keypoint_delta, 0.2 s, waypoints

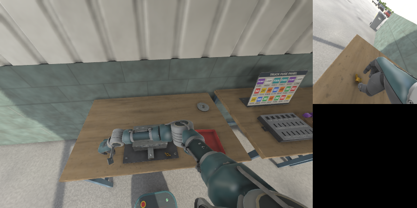R -298 699 221, 0 100 0, -100 0 0, 19, tips 15 24 124, 15 71 125, 7 43 74, -10 40 66, -22 39 60. Base. Head -8 47. Camera 1568, 0 73 68, 100 0 0

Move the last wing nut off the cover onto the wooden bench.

R500490500506499500497499500t500499500i500500500m500500500r500500500l501500500 B500500500
